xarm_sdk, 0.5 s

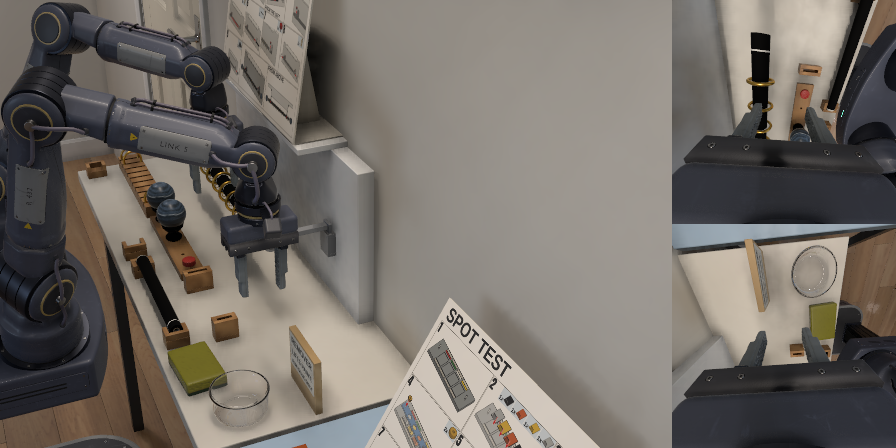R 392 -407 180, -1 0 -100, -100 -1 1, 50. L 420 -53 197, 0 0 -100, -100 -2 0, 62. Base. Camera 32 -1609 954, 33 82 -47, 92 -38 -2
right.set_servo_cartesian([391.9, -407.2, 179.8, 179.5, 0.2, -89.4])
right.set_gripper_position(389)
left.set_servo_cartesian([419.6, -53.4, 196.9, -179.9, 0.0, -88.7])
left.set_gripper_position(481)
base.move(0.0, 0.0, 0.0)

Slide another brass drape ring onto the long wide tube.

right.set_servo_cartesian([391.9, -406.6, 180.1, 179.6, 0.1, -89.4])
left.set_servo_cartesian([369.3, 84.0, 190.6, -180.1, 0.1, -88.7])
